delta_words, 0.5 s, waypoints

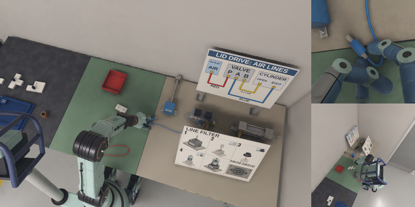R -39 1391 467, 57 78 27, -70 63 -34, 25, tips 0 29 103, 15 7 146, -15 7 146. Base. Camera 1408, 0 92 38, 100 0 0

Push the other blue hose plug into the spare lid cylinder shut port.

R right 1 down 2 tipleft 1 close 23t500500500i481493490m518494490 B500500500
